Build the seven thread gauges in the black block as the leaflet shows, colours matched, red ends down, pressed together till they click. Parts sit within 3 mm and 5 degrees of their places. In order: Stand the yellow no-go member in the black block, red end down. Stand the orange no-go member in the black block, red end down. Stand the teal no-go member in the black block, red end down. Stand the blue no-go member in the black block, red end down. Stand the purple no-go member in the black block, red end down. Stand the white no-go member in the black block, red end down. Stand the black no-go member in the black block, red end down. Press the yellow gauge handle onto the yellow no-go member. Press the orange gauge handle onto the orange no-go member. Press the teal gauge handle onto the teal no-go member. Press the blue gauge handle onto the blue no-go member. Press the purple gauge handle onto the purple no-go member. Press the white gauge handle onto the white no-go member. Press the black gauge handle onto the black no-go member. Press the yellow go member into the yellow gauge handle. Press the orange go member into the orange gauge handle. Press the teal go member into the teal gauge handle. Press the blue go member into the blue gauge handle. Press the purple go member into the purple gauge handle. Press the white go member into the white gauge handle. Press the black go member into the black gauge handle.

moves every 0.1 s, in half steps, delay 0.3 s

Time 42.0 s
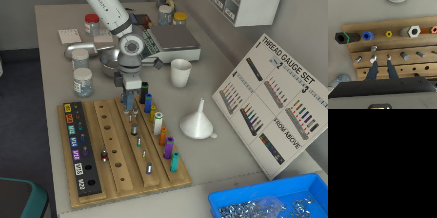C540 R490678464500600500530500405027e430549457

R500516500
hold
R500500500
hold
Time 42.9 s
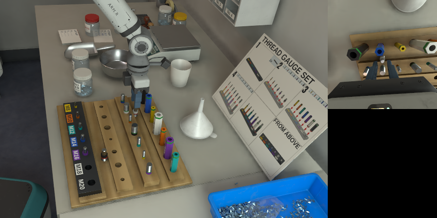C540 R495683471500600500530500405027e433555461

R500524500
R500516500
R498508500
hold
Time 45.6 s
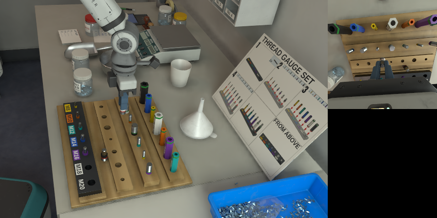C540 R485670448500600501530500405011e423541447

R459524405
R459526407
R462528413
R468530426
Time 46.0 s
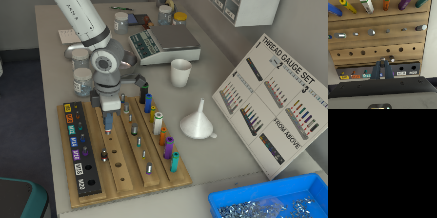C540 R476673427500600501530501405011e420540436

R476528449
R486522472
R494510489
R499504496
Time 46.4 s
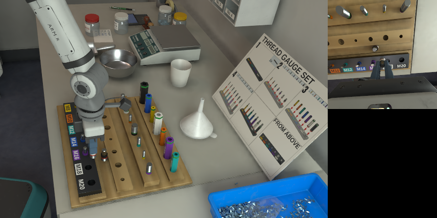C540 R468679409500600501530501405011e420542425

hold
hold
hold
R500500500
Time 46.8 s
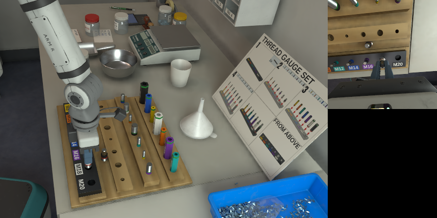C540 R466682405500600500530500405011e421543422

R500504500
R500508500
R500510500
R500510500
R498510500
R500512500
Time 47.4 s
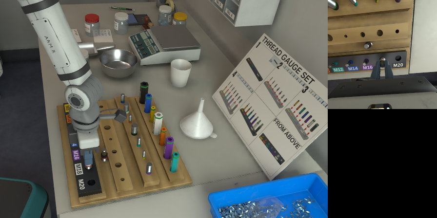C540 R466683405500600500530500405011e422544422

R500512500
R500510500
R500510500
R500508500
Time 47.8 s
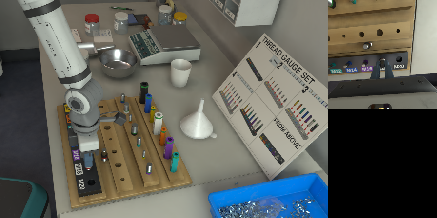C540 R466686406500600500530500405011e423546422

hold
hold
R500502500500500500517
hold
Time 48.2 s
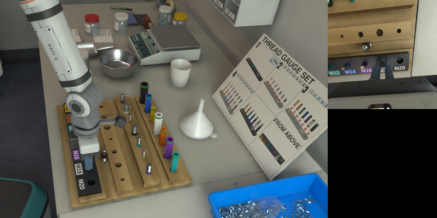C540 R466688406500600500530500405011e424547421

hold
hold
hold
hold
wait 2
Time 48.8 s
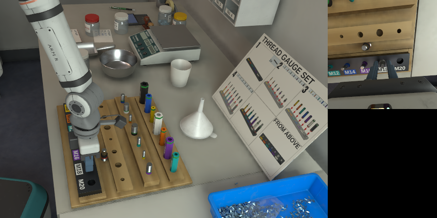C540 R466688406500600500530500405028e424548421

R498490500
R498478500
R501468504
R507464509
R521468529
R531476546
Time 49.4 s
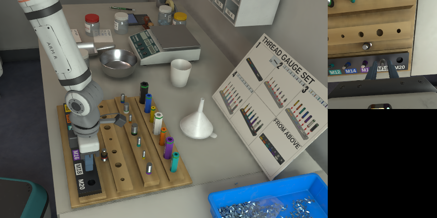C540 R466686406500600500530500405028e423546422

R537492557
R537506553
R524516537
R511518519
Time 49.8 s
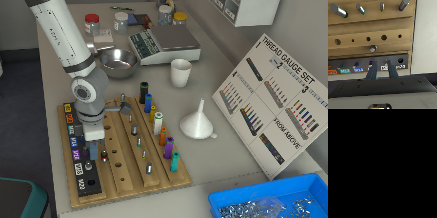C540 R470680411500600500530500405028e421543426

R503512506
hold
hold
hold
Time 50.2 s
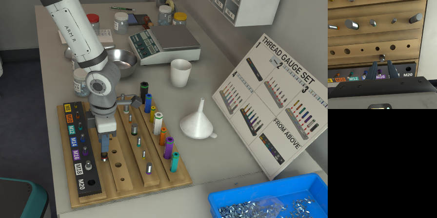C540 R475682419500600500530500405028e425545431

R500506500
R500512500
R500522500
R500528500
R500526500
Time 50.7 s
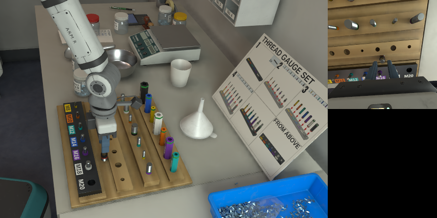C540 R475683419500600500530500405028e426546431

R500518500
hold
R500502500
R500500500500500500472
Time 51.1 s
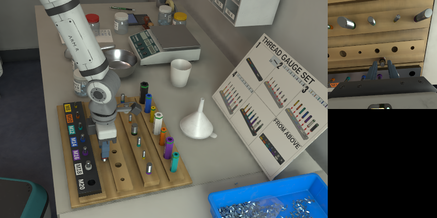C540 R475688419500600500530500405028e429550430

hold
hold
hold
hold
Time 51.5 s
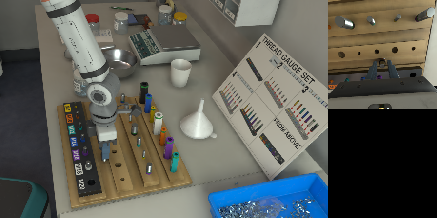C540 R475689419500600500530500405028e429550430

hold
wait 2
R500488500
R500476500
R500464500
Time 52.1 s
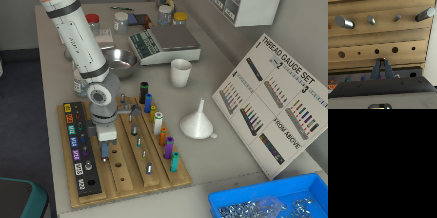C540 R475689419500600500530500405012e429550430

R499456494
R494464475
R490476451
R487490427
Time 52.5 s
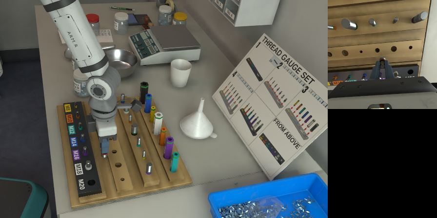C540 R475684419500600500530500405012e427548431

R484496411
R482504412
R486508423
R490512449
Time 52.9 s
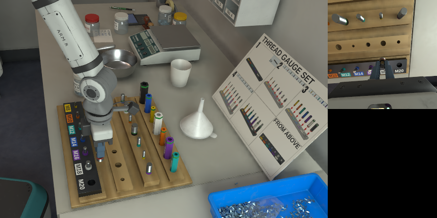C540 R473680408500600500530501405012e423544426

R493512471
R498506488
hold
hold
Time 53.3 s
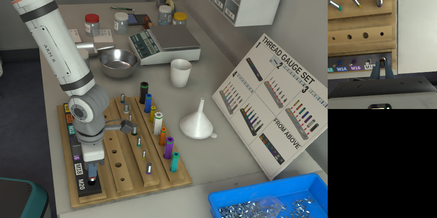C540 R470682394500600501530501405012e422547416

hold
R500500500
R500502500
R500506500
R500508500
R498510500
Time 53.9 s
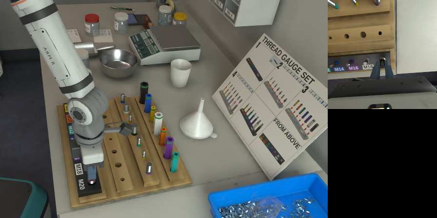C540 R470682393500600500530500405012e422547416

R498510500
R498512500
R500510500
R500510500
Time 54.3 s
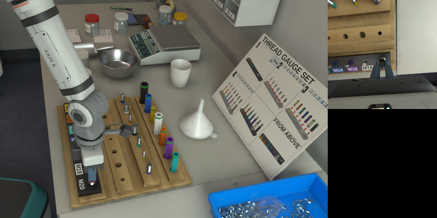C540 R470684393500600500530500405012e423548415

R500510500
R500512500
hold
R500502500
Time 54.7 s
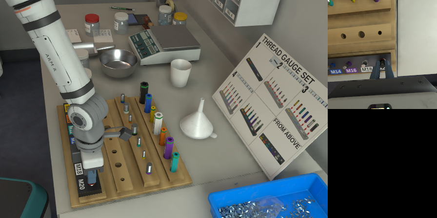C540 R470686393500600500530500405012e424550415

R500500500
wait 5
R500500500500500500514
hold
hold
hold
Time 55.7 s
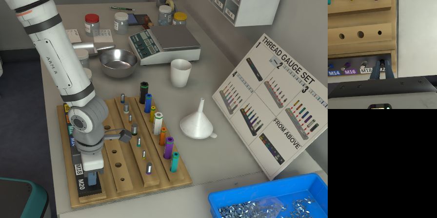C540 R470688393500600500530500405012e425551414

hold
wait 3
R498488500
R500472502
R505452507500502500500
